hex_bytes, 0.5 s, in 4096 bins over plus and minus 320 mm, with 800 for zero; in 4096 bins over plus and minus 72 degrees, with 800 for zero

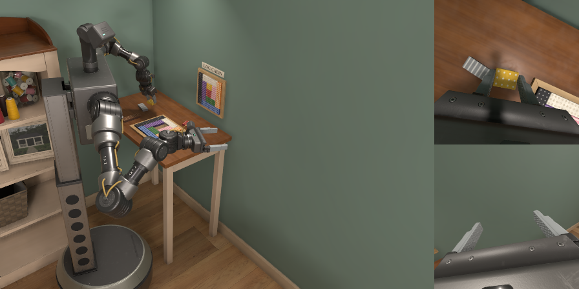R 62 801 1279, 94 7 33, 33 3 -94, 110. L -350 1131 2234, 18 93 33, 81 5 -59, 48. Base. Camera 1224, 4 54 84, 100 -7 0

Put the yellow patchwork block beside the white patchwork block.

8008008008008008000006CAB0D74D7DF8178D8AE4800800800
